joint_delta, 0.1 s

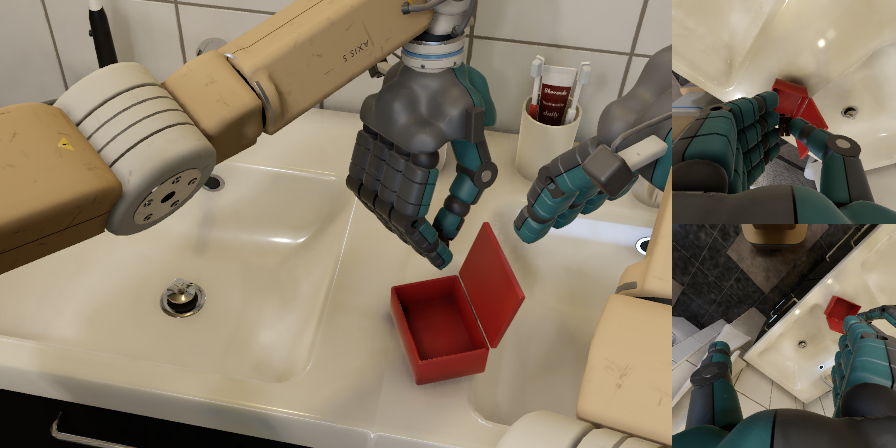R joints 87 -8 38 -164 117 124, 633 79 1193, 0 0 -100, 0 100 0, 156, tips 0 -96 181, 43 93 184, 14 93 184, -14 93 184, -43 93 184. L joints 58 30 39 -143 106 -7, 650 354 994, -11 -24 -96, 99 -6 -10, 12, tips 0 21 179, 43 -18 183, 14 -18 183, -14 -18 183, -43 -18 183. Torso joints 613. Camera 216 -142 1666, 37 59 -72, 84 -54 -1

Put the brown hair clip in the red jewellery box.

L495500505515507592488t500486495i500506498m500507497r500507497l500506498
